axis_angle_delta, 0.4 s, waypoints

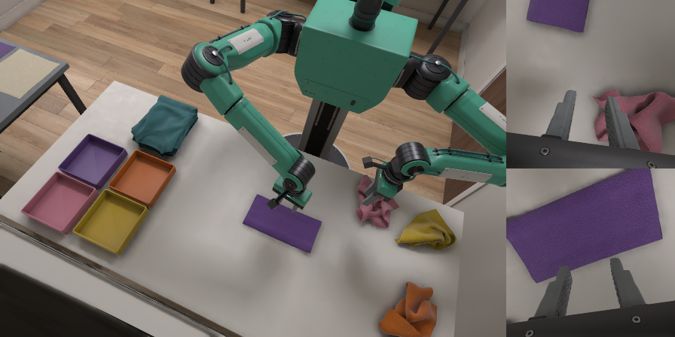R 546 -7 129, 0 -1 -100, -21 -98 0, 44. L 441 220 183, 18 -18 -97, -98 -3 -18, 33. Base. Camera 972 13 1049, -47 -17 -86, -40 92 4

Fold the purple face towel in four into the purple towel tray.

right position: 1.9 2.1 -8.6; rotation: -0.04 -0.02 1.00 10.5
left position: 0.0 0.0 0.0
base: 0.0 0.0 0.0
